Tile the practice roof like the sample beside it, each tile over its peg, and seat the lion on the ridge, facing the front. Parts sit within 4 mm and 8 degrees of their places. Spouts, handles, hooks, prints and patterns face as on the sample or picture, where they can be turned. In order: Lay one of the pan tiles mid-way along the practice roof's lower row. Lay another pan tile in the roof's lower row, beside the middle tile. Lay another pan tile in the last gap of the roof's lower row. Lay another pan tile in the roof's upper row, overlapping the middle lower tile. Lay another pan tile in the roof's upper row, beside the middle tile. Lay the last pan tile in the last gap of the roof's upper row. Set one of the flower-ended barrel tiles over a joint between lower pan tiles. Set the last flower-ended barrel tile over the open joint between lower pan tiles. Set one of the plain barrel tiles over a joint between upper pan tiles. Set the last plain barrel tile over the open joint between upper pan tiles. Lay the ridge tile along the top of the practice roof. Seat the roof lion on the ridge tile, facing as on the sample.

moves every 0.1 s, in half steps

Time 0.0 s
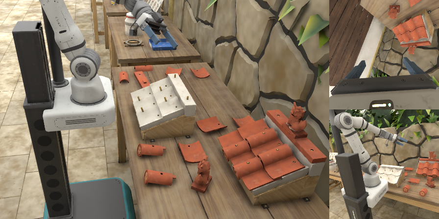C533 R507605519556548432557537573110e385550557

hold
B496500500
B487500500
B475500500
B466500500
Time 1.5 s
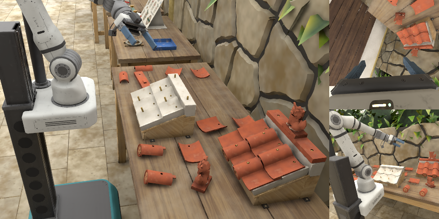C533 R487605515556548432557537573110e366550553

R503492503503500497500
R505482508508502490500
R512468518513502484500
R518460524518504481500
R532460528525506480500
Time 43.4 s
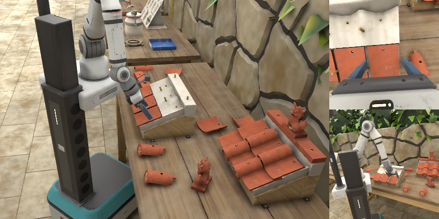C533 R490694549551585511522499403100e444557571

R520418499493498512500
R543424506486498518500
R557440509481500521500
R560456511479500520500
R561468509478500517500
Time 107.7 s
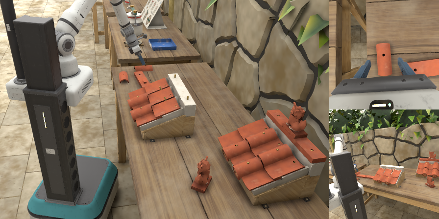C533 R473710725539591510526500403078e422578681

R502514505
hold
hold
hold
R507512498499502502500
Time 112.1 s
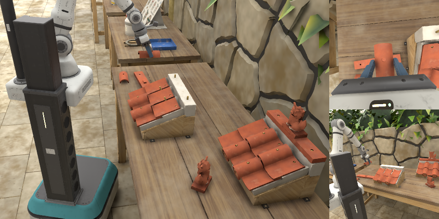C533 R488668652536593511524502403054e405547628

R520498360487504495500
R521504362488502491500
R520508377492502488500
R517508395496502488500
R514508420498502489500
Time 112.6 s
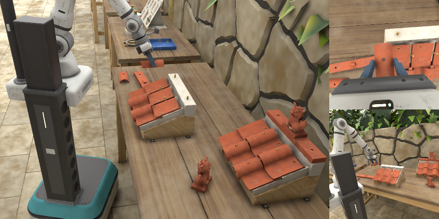C533 R493669620543590504521494402054e406547619

R511506440500500489500
R507506454501500492500
R504506461501500492500
R506506464503498493500
R507504460504498491500
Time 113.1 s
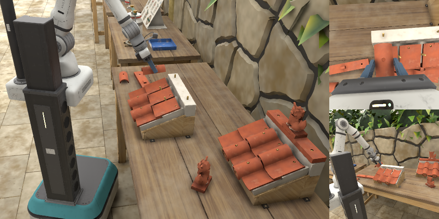C533 R495671608550586505521494402054e408548614

R509504450504500489500
R511506438506500485500
R514508413508498479500
R520512388511498476500
R520520377510498480500
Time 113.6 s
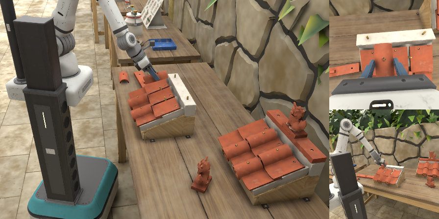C533 R498673589562578512521498402054e414551603

R520526381506498485500
R520532405502500490500
R517534429
R514534458
R511528478500500500500
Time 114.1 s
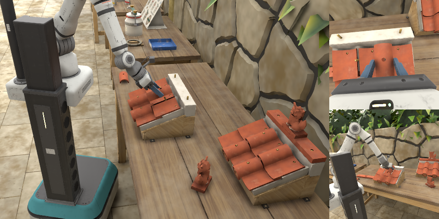C533 R503681567567572515522500402054e423560587

R507516494
R503506499
hold
hold
R505500504
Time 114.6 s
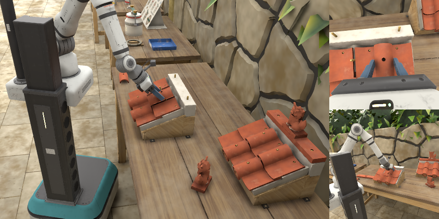C533 R504683566567572515522500402054e425562585

R509500505
R509504505
R505508504
R506518502
R507524503501500498500
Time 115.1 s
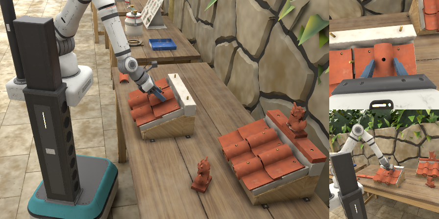C533 R506686567567572515522500402054e427563585

R510524502
R508520501
R504514501
R504510501
R504508501
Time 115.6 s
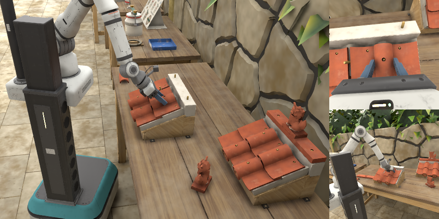C533 R508690567568572515522500402054e431567583

R504508501
hold
hold
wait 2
R499502502500500500510
hold
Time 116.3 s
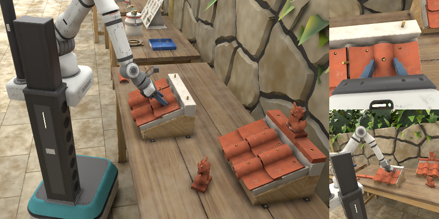C533 R508691567568572514521499402054e432567583

hold
hold
hold
hold
R498490499
R493474497
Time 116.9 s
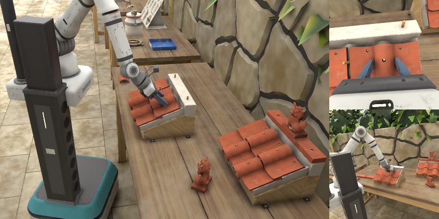C533 R508691567568572515521500402064e432567583

R481456504
R469442514501502503500
R460448542507506509514
R452470578513514516500
R448498606518522524500
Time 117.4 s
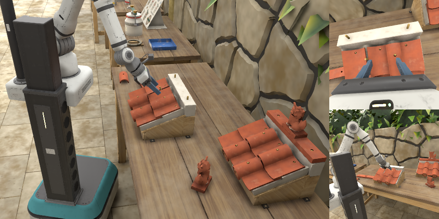C533 R498680578563576515514507401073e421557592

R446514616521532534500
R447520615520536538500
R451522610517538534500
R452520606516538530500
R453518604518538526500
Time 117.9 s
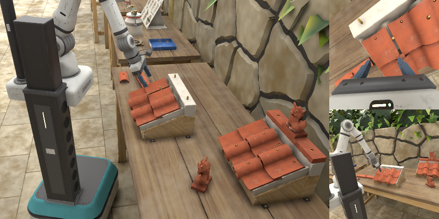C533 R485685606543590510478521405078e416551609

R452516608521540523500
R449516613524542522500
R448516617526542521500
R445518618528542522500
R445520620528544522500
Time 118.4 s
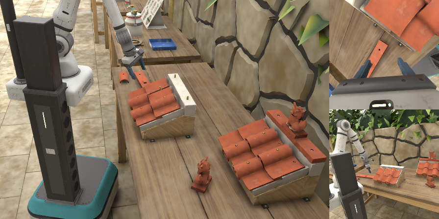C533 R472689635530594516442531425078e414550621

R445522620529544524500
R445526620531542529500
R444530618533542536500
R444536616531540542500
R443540613528540545500
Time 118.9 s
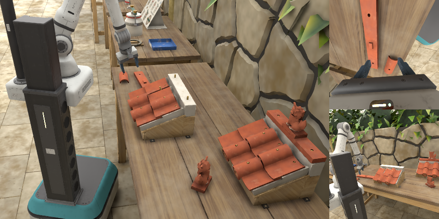C533 R457696665511595531411523460078e419553634

R448544606521536545500
R453548600516532541500
R460550585511524532500
R470552566507516520500
R483544543505510510500
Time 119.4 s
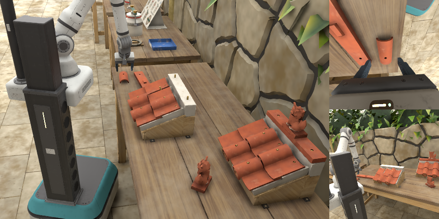C533 R447708685494592539402501481078e431564650

R491534524
R498522512
hold
hold
hold
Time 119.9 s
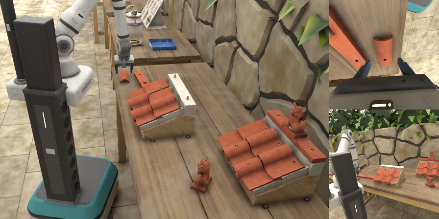C533 R446713688493591540401500483078e434569655

hold
R498514499
R496528500
R495538502
R498540506
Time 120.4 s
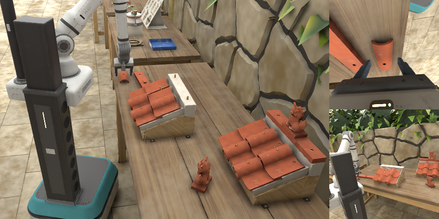C533 R445718689493591540401500483078e438572657

R498534506
R499524504
R499512502
R499506502
hold
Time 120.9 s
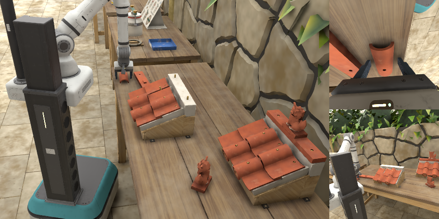C533 R445723689493591540401500483078e441577660

hold
hold
R501500498500500500467
hold
R500500500
hold
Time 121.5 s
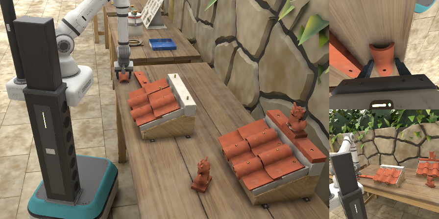C533 R445723689493591540401500483059e441578660

hold
hold
hold
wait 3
R501482498
R502462494500502500500
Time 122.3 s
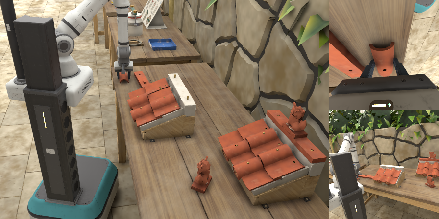C533 R445723689493591540401500483054e441577660

R509436482498506499500
R519420469496514499500
R531406448492530493500
R542402431488544487500
R547404417487552484500
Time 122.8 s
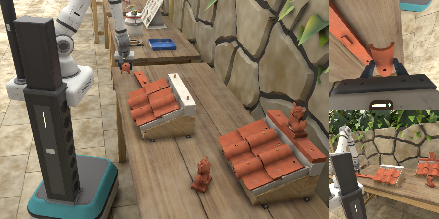C533 R451702679505593536400504503054e425559645

R549412414487552484500
R546428419490546487500
R541442428493540491500
R539454427496538494500
R544458420498540495500
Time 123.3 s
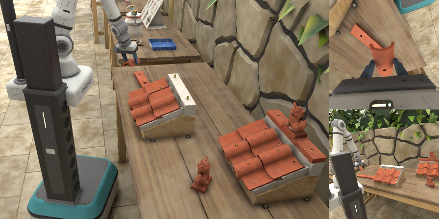C533 R462684660526594523410515540054e406548630

R551462402502544494500
R558468390505548493500
R556480389507548494500
R552490400507544492500
R542498420509534493500
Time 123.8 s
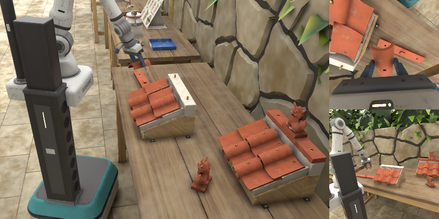C533 R474677636537592515430516570054e403546622

R532500433509526493500
R529500443510524491500
R532498440513524488500
R540496425520530482500
R549494407524534477500
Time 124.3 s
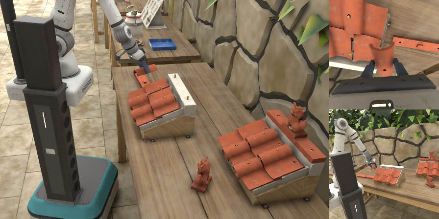C533 R484677617550585516453511588054e408548615

R554496394525536473500
R555500393523534475500
R548512409518526481500
R541524434511516489500
R528530466
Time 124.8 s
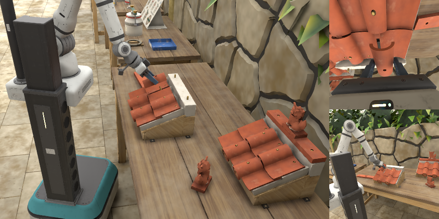C533 R496678595567573515477501597054e419554601

R518526486
R508514497500502500500
hold
hold
hold
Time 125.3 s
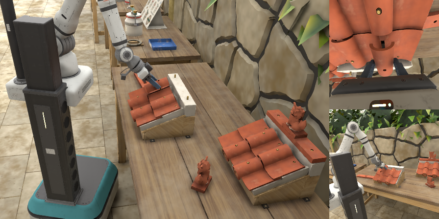C533 R500683592568572514479500598054e424557599

R499508502501498498500
R499518504
R503528503501498498500
R506528502
R507524503
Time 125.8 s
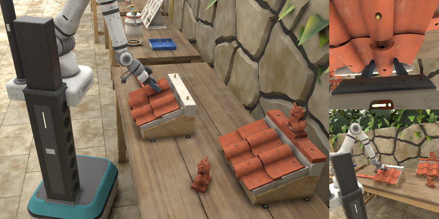C533 R500687593569571515478500598054e428560597

R506520502
R506516502
R504512501
R504508501
R504506501
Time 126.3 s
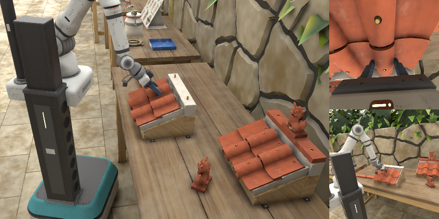C533 R501692593569571515478500598054e432563596

hold
hold
R500500500500500500500
hold
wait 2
R502500501500500500510
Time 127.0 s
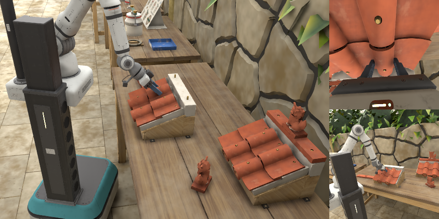C533 R501692593569571515478501598054e432563596

hold
hold
hold
R498498499
R494486500
R487470499502500501500
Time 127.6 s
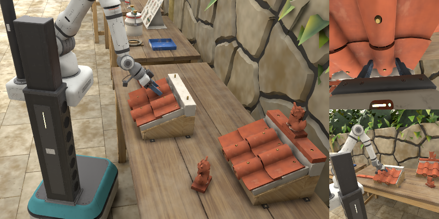C533 R501691593569571515478501598064e432562596

R479446509499496502500
R472430521494492504516
R471442553484478513500
R474470582473466524500
R481496587468460528500
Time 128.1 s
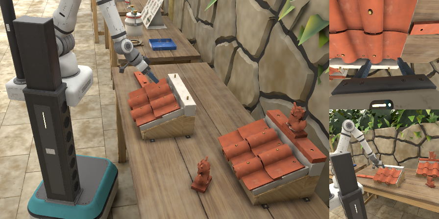C533 R495678603560578517464507593080e417552607

R487508577469460524500
R488512564474464518500
R489514560477466515500
R488520570479460511500
R486526580479452509500
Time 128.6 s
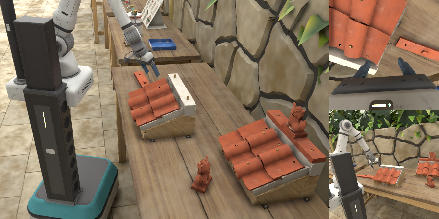C533 R492681620542590513434520572080e417551617

R483532594482444508500
R480538602486438509500
R477546603492434510500
R479550599498434512500
R479552593505436515500
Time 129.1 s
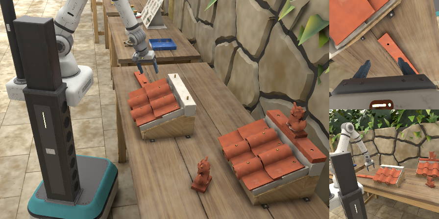C533 R487691643528594519407521531080e426556626

R477552587512438520500
R478554577517440524500
R479554569518444524500
R481558559516454519500
R483558549512466513500
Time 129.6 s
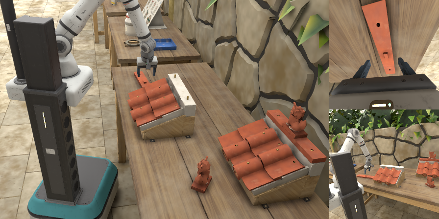C533 R482704663495593536402503480080e444569634

R490550532508480507500
R495536517504492501500
R497520507
hold
R500500500500500500500
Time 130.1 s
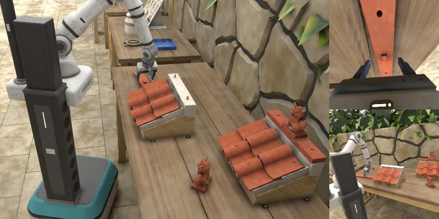C533 R479714669487591539405500468080e450576637

hold
hold
R500514500
R497530501
R497538503
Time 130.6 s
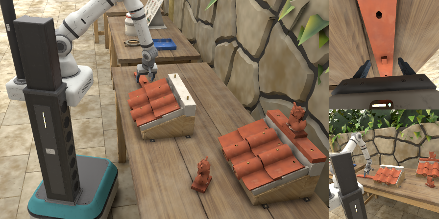C533 R479718669487591539405500468080e452578638

R499536504
R499524504
R499514502
R499504502
hold
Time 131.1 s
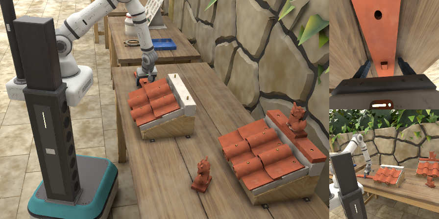C533 R479722670487591539405500468080e455583639

hold
R500500500500500500466
hold
hold
hold
hold
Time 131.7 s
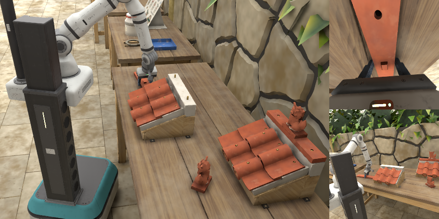C533 R479722670487591539405500468057e455583639

hold
hold
hold
R501484498
R501464498
R504436495
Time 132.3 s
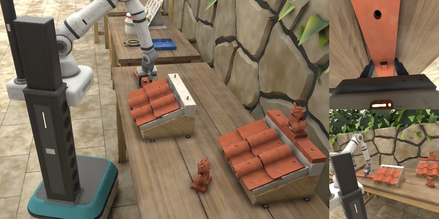C533 R479720670487591539405500468056e453580639

R506410490500502496500
R515390478494504487500
R522382466486506475500
R534384451478510462500
R542390441475512454500
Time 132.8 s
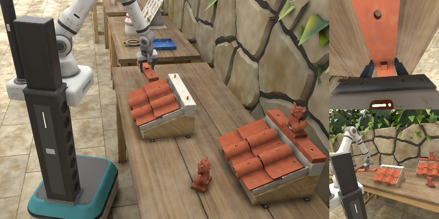C533 R484695663504595530405513472056e433561633

R544406436473510453500
R546420432475508458500
R548436426478508468500
R552444417482508476500
R556452406487506484500
